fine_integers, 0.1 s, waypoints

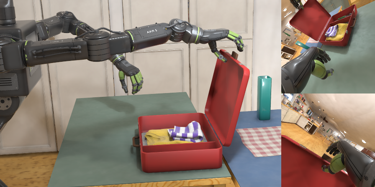R 829 -76 355, 59 1 -81, 81 0 59, 50, tips 15 15 125, 21 79 126, 4 79 126, -12 80 121, -28 82 109. L 457 256 145, 8 -1 -100, -75 66 -6, 30, tips 15 -24 124, 21 -69 125, 4 -70 125, -12 -70 122, -28 -72 109. Base. Camera 456 -1635 672, 2 96 -28, 100 -4 -5
82891,-7625,35518,18657,18644,6124,4973,1467,1459,12492,2150,7940,12553,392,7925,12558,-1219,7979,12121,-2779,8157,10943,45678,25625,14475,-12625,28028,-580,3023,1510,-2418,12421,2095,-6920,12533,378,-6962,12521,-1235,-6988,12160,-2779,-7168,10926,0,0,0

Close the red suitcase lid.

82867,-7652,35538,18661,18642,6122,4941,1472,1445,12492,2147,7945,12551,395,7930,12555,-1214,7969,12109,-2768,8085,10927,45653,25622,14489,-12626,28030,-578,3048,1504,-2329,12431,2083,-6990,12539,376,-6988,12566,-1198,-6952,12121,-2705,-7207,10885,-18,5,0
